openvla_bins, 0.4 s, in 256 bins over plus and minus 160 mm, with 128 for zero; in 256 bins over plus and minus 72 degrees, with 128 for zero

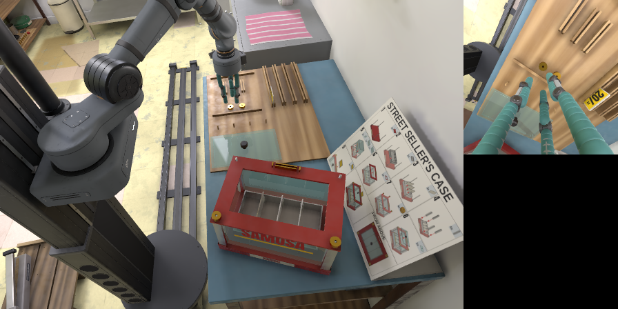R -1 -229 1201, 10 63 77, 13 -77 62, 37. Base. Camera 875, -10 -62 -77

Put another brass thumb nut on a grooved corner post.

122 128 151 126 121 120 73 128 128 128
